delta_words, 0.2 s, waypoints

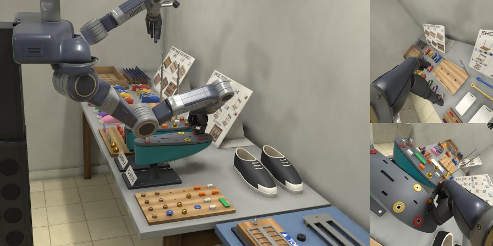R 78 598 1584, -2 100 4, -52 -5 85, 4, tips 18 32 106, 19 60 108, 6 43 70, -10 40 62, -21 40 56. L -115 325 2090, 0 100 -1, -1 -1 -100, 96, tips 15 12 123, 21 -106 124, 4 -106 125, -13 -107 122, -28 -104 102. Base. Camera 753, 2 33 94, 100 -6 0

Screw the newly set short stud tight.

R cw 26 close 4t501509496i501491496m500500497r500500497l501501499 L left 1 tipaway 0 B500500500
